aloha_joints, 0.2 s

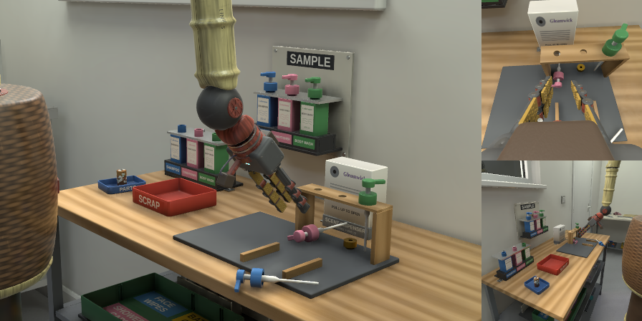R joints 29 51 12 111 -47 -38 4, 627 -188 114, 64 16 -75, 25 -97 1, 42. Torso joints 420. Base. Camera -69 -1326 517, 44 87 -23, 89 -45 1
[0.506, 0.898, 0.211, 1.943, -0.814, -0.665, 0.075, 0.32, 0.420, 0.000, 0.000, 0.000]

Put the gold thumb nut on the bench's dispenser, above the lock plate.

[0.562, 0.982, 0.205, 1.850, -0.861, -0.718, 0.114, 0.31, 0.420, 0.000, 0.000, 0.000]
